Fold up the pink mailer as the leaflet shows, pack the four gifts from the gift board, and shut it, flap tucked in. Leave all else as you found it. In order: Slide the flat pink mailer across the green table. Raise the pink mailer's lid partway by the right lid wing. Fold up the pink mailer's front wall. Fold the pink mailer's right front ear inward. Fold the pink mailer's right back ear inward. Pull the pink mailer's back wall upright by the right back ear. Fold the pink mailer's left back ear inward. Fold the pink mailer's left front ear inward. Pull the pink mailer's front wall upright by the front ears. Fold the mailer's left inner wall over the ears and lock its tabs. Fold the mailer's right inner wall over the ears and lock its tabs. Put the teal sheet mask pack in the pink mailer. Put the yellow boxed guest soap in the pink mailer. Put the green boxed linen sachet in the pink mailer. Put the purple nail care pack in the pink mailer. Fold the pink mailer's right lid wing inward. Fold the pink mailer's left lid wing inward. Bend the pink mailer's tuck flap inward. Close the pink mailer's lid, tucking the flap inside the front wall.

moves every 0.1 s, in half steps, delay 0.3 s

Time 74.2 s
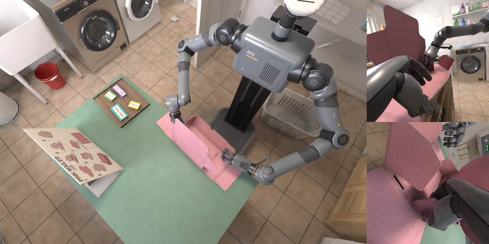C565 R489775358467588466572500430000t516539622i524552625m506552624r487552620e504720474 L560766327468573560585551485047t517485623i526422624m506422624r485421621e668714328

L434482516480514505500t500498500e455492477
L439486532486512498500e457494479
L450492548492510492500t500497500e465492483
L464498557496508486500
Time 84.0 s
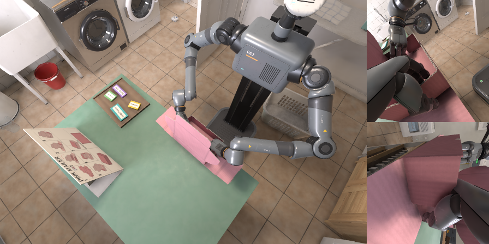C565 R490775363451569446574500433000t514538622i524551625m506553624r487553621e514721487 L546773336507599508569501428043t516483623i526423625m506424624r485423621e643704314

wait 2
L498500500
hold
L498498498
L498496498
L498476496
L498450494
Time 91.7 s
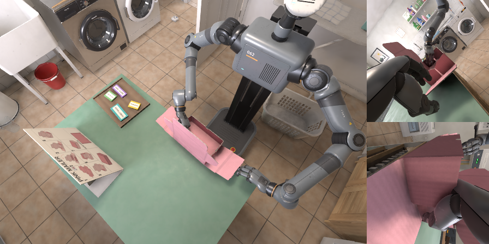C565 R490775363451569446574500433000t514538622i524551625m506552624r487552620e515721487 L575757295460589521561543434046t517484624i526422625m506422624r485422621e670698319

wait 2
L502526488t500499500i500501500m500501500r500501500e490506498
L505554478m500500501r500505500e478518499
L496566486t501491499i500505500m500502500e474526503
L482558505t500498500i500502500m500502500r500502500
L469520523500498500500t500495499i500503499m500503499r500501500
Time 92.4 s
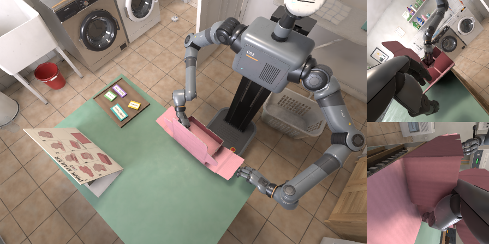C565 R490775363451568446574500433000t514538622i524551625m506552624r487553620e515721487 L576763293460589521561544434045t517484624i526423625m506423625r485424621e668700319

L461478533t501486498i499509499m500506499
L459454539t500499500i500501500m500498500
L453448544t501492499i500506500m500498501
L449450546t499508501i500496500m500493502
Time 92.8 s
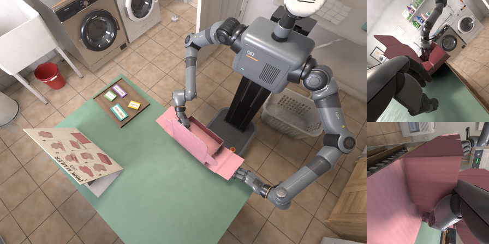C565 R490775363451568446574500433000t514538622i524551625m506552624r487552620e515721487 L571767296459589521561544434030t517476623i526428624m506431623r485427621e666703319

L448456548500502498500i500497500m500493503e498482490
L448466548m500493503e490486488
L448474548m500495502e486494490
L450484548m500497501e484500493
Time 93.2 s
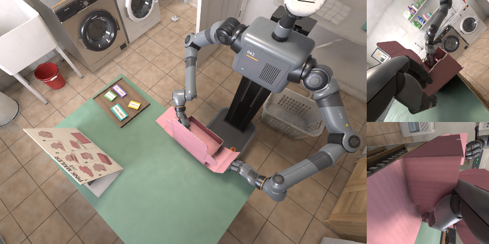C565 R490775363451569446574500433000t514538622i524551625m506552624r487552620e515721487 L562756305459589521561544434032t517477623i526428624m506429624r485427621e667699318

L451490546
L455494541498500498500
L459492535498500498500m500501499
L463496533
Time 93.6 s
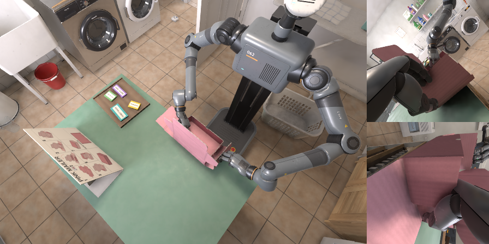C565 R490775363451569446574500433000t514538622i524551625m506552624r487552620e515721487 L552751315459589521561544434038t516480623i526427624m506424626r485427621e663699316

L463500529m500501499
L465508529498500498500m500501500
L467516527
L471526523500500500500m500501500
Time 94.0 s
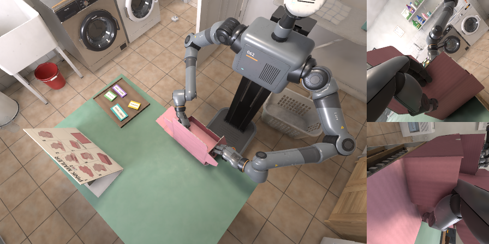C565 R490775363451568446574500433000t514538622i524551625m506552624r487552620e515721487 L544750323460589520561543434037t516480623i526427624m506426625r485427621e659700315

L477534519e480514503
L482542515i500498501
L486546508i500499501
L492548502
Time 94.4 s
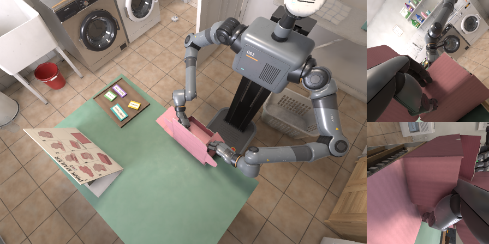C565 R490775363451568446574500433000t514538622i524551625m506552624r487552620e515721487 L538755328460590520562542433036t516480623i526428624m506426625r485427621e654703315

L498548496496498498500
L500542492484496497500
L498534488472494495500
L498526486466492493500i500502500
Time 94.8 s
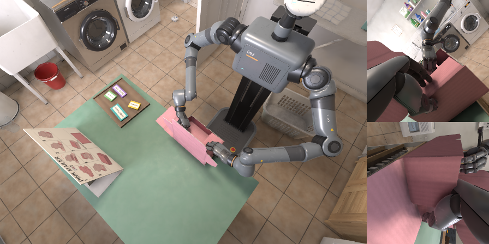C565 R490775363451568446574500433000t514538622i524551625m506552624r487552620e515721487 L537763329460590519562542433038t516480623i526426625m506427625r485427621e652707317

L498524486464492493500
L494524486462490495500i500504500
L492526488462490495500
L490528492464490497500i500505499m500501500
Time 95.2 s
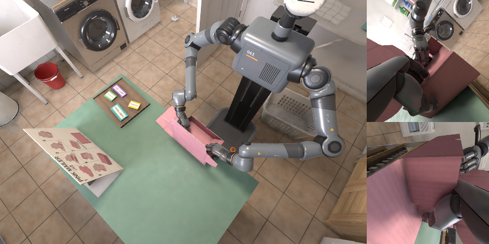C565 R490775363451568446574500433000t514538622i524551625m506552624r487553620e515721487 L537769327464593497566523429038t516480623i526424625m506426625r485427621e652703315

L490526492466490499500
L492518494478492499500i500504499
hold
L498502496496500500500
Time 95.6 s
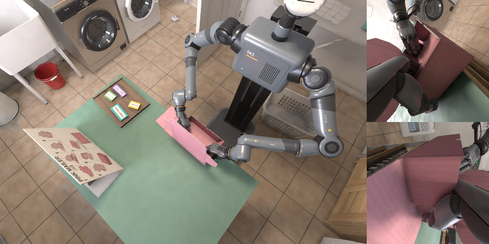C565 R490775363451568446574500433000t514538622i524551625m506552624r487553620e515721487 L535774324467590470572503431036t516480623i526427625m506427625r485427621e652707318

hold
hold
hold
L498502496t500498500i500501500m500503500r500503500
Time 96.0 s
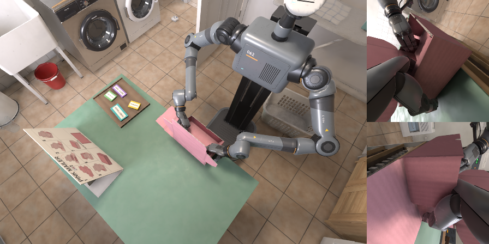C565 R490775363451568446574500433000t514538622i524551625m506552624r487553620e515721487 L535775324468588466573500431036t516480623i526428624m506427625r485427621e652710319

Lt500496500i500499500m500505500r500505500
L498500496500502500500t500496500m500505500
Lt500496500m500500499r500505500
L498500496t500496500m500499499r500505500
Lr500505500
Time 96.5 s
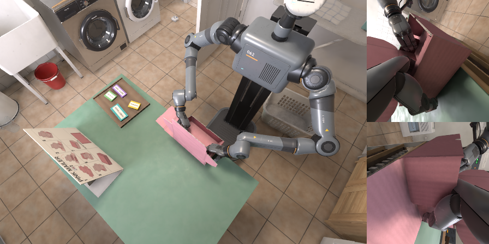C565 R490775363451568446574500433000t514538622i524551625m506552624r487553620e515721487 L535775324467588466572500431032t516477623i526427625m506430625r485431621e652709319

L498498498498500500500t500497500r500500499
L500498498498500502500t500497500r500499499
Lt500497500
L498500498t500497500i500500501
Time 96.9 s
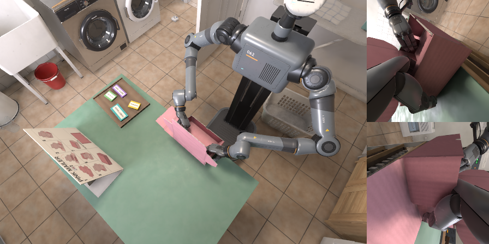C565 R490775363451568446574500433000t514538622i524551625m506552624r487553620e515721487 L535774324467588465572500431029t517473623i526426625m506428624r486433622e652709318

L498498498498500502500t500497500i500501500m500499500
Lt500497500i500501500
Lt500497500i500501499
Lt500497500
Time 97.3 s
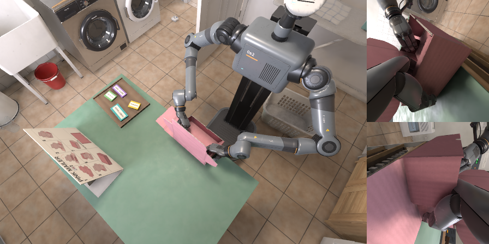C565 R490775363451568446574500433000t514538622i524551625m506552624r487553620e515721487 L535773324465587464572500431027t517470623i526425625m506428624r485432621e653709319

Li500501500r500500501
Lt500498500i500500501r500500501
Lt500498500i500500501r500501500
L498502498498500500500t500511500i499505499m500502500r500497499
L498502500492500506500t500514500m500501500r500495499
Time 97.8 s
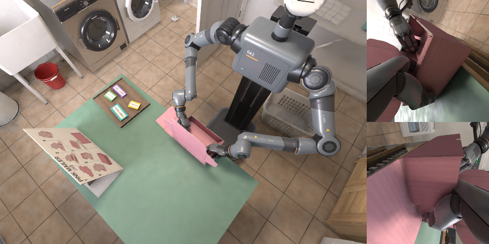C565 R490775363451568446574500433000t514538622i524551625m506552624r487553620e515721487 L535773324465587464572500431024t517466623i526424625m506427624r485431622e653709319

L500504500486500512500
L500506500485500517500i500504499r500498500
L500506500484500515500
L500508500490500508500
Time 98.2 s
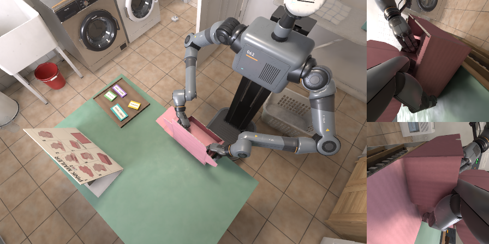C565 R490775363451568446574500433000t514538622i524551625m506552624r487553620e515721487 L535773323460582458572500431034t517478623i526426625m506428624r485427621e656712321

L498512498i500503500
L498514498
L498514498
L498516498
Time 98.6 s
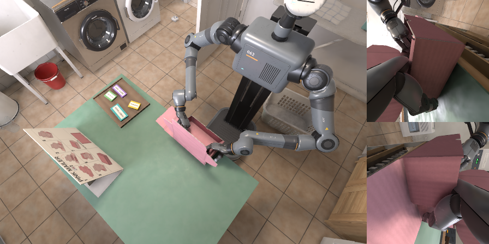C565 R490775363451568446574500433000t514538622i524551625m506552624r487553620e515721487 L535774324455577454572500431035t517479623i526428624m506428624r485427621e658716326

L498518498
L500522498i500501500
L500524496i500500501
L502524494
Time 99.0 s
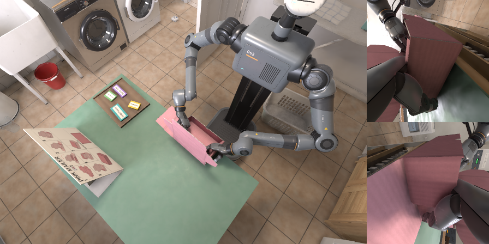C565 R490775363451568446574500433000t514538622i524551625m506552624r487553620e515721486 L535775324456577454572500431034t517479623i526429624m506428624r485427621e658717326

L502522494
hold
Li500500499
Lt500498500i500503499m500502500r500502500
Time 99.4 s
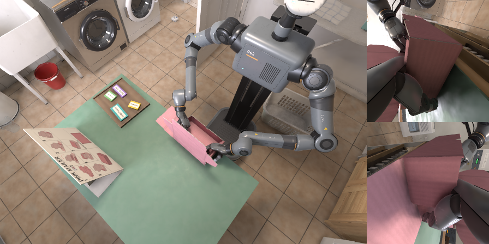C565 R490775363451568446574500433000t514538622i524551625m506552624r487553620e515721486 L535776324456578455572500430035t517479623i526428625m506428624r485427621e657716325

Lt500496500m500505500r500504500
Lt500496500i500501500r500504500
Lt500496500m500505500r500504500
Lt500497500m500500501r500504500
Lt500497500m500499500r500504500
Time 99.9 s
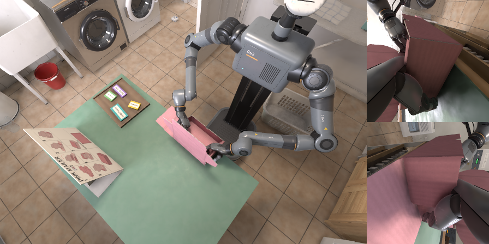C565 R490775363451568446574500433000t514538622i524551625m506552624r487553620e515721486 L535776324456578455572500430029t517476623i526429625m506431624r485430621e657716325

Lt500497501m500499500r500504500
Lt500497500r500504500
Lt500496500r500504500
Lt500495500r500499500
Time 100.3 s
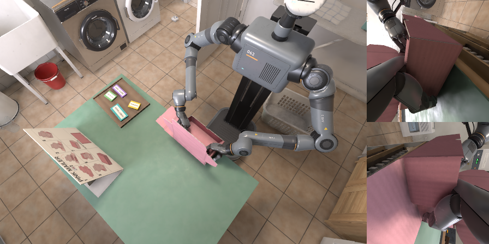C565 R490775363451568446574500433000t514538622i524551625m506552624r487553620e515721486 L535776324456578455572500430026t517473623i526428625m506431625r486435621e657716325

Lr500499500
Lt500496500
Lt500499500m500501500
Lt501489497i499507499m500504499r500502500
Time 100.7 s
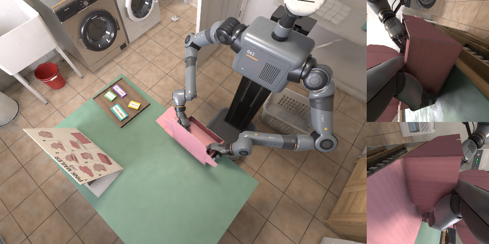C565 R490775363451568446574500433000t514538622i524551625m506552624r487553620e515721486 L535776324456578455572500430022t517468624i526428625m506431625r486435621e657716325

Lt502478492i499513497m500508498r500503499
Lt504471487i499518495m500510497r500504499
L500520494496500504500m500507497r500504499
Lt504471487i499513496m500507497
L500518496i499513496
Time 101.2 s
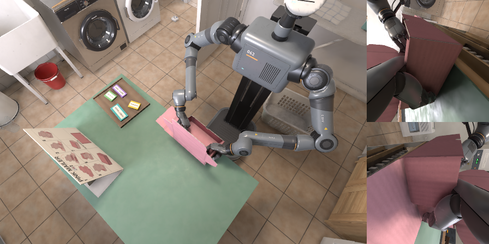C565 R490775363451568446574500433000t514538622i524551625m506552624r487553620e515721486 L535776324457578455572500431013t517464623i525435624m506435624r486437621e657716325

Lr500503499
L500516496t504472487
L500512496498502502500
L500508496502502500500
L498504496504502500500
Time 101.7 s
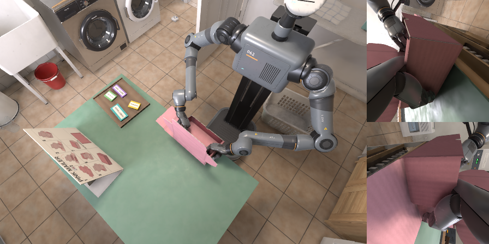C565 R490775363451568446574500433000t514538622i524551625m506552624r487553620e515721486 L535776324458578455573500431011t517463623i525436624m506437624r486438620e657717326

L498500496504502498500
L496496498506502498500
L494492500508504498500t504474488i499511496m500506498
L494490500508504498500r500503499
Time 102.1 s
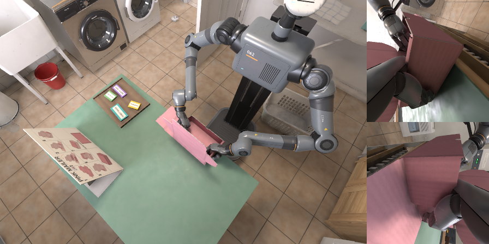C565 R490775363451568446574500433000t514538622i524551625m506552624r487553620e515721487 L536776323461581457573498432004t517460622i525440623m506439623r486439620e656715324

L496490500506502496500
hold
L496498500
hold
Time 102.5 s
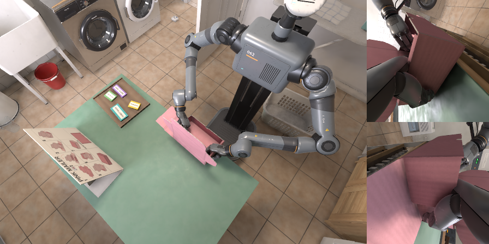C565 R490775363451568446574500433000t514538622i524551625m506552624r487552620e515721487 L535774323463584460572499431004t516460622i525440623m506439623r486439620e655711321

L496500500502500500500
Rt506526489i499483492 Lt504477489i499508497m500505499
Rt505522491i499485493m500496497 L496502498494500508500t503481492i500506498m500503499r500502500
R498524504500500502500t505519493i499487494m500497498r500499500 L496502498484500515500t503484494i500504499
R498522504506502498500t505517494i499488495 L498504496481498519500t502486494i500503499m500502499r500502500
R498520502512502492500t504516495i499489496m500497499 L498504496479498519500t501487495i500503499
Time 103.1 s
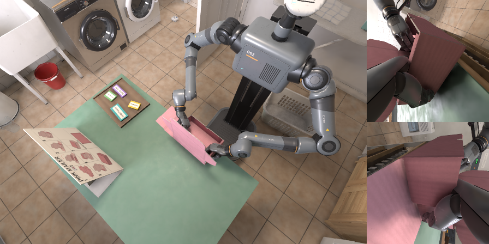C565 R490775363451568446574499433000t514538622i524551625m506552624r487552620e515721487 L535774323463584460572499431004t517460622i525440623m506439623r486439620e655712321

R498518502514504488500t504515495m500498499 L500510496484500513500t499488495i500502499
R496516502514504488500t504514495i499490496 L498516498t499490496m500503499r500503499
R498516500510502492500t505514496i499491496 L498524498
Rt505513496 L500530496t498490497i500502500m500501500
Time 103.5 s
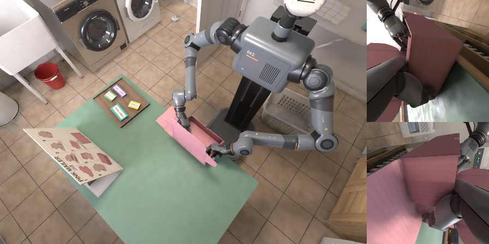C565 R490775363453573450573500432000t514537623i524551625m506553624r487553621e513721485 L535774323455574450573499432005t519460622i525438623m506438623r486438621e659719328

R498518502 L502538496t500489496r500501500
L502544496
L502544494
Ri499492497
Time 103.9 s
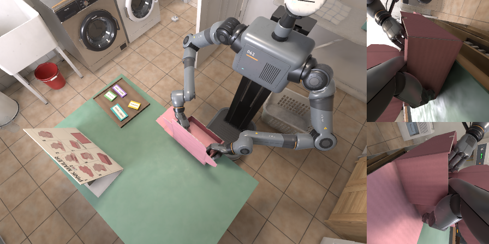C565 R490775363455576453572500431000t514537623i524551625m506553623r487553621e512721484 L535775323455574450573499432006t518461623i525439623m506439623r486439620e658719328

Rt504513496
hold
Rm500499500 L502540492492502506500t502489497
L502532490490502508500
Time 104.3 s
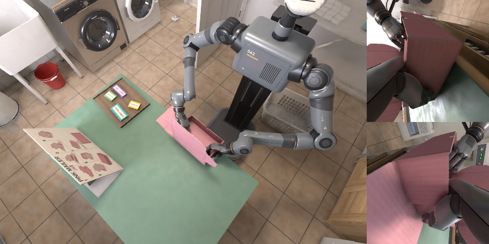C565 R490775363455576453572500431000t514537623i524551625m506553623r487553621e512721484 L535775323455575451573499432007t516462623i525439623m506439623r486439621e658718327

R496516500504500496500 L502524488488502510500
R496516500506500494500 L502516488488502510500
R496512500508500494500 L502508486488502510500t501489496
R498510500510502494500 L502502486488502512500
R498510500508502494500 L502498488488502512500t499489496i500503499m500502499r500502499
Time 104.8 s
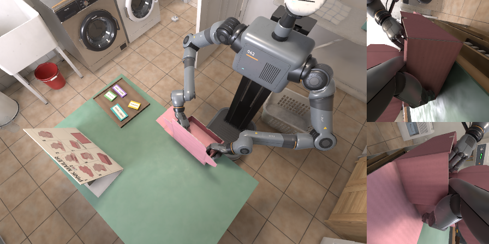C565 R490775363456577453572499431000t514537623i524552625m506553624r487553621e512720484 L535775323454573449573499432007t518462623i525439624m506439624r486439621e659719328

R498510500506500496500 L502504490m500503499
R498510500 L504514492t499491497
L504522492
L504530492
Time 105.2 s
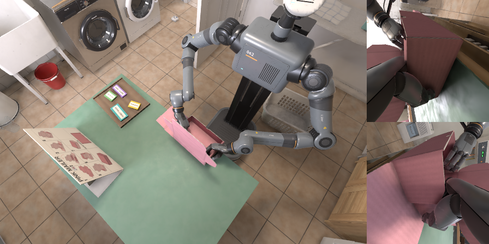C565 R490775363459580457572500431000t514538623i524552625m506553624r487553621e510720483 L534773322452569446573498432006t518460623i525438624m506438624r486438621e660721331

L506538492
R498510500 L506542492t500489496r500501500
L506544490
hold
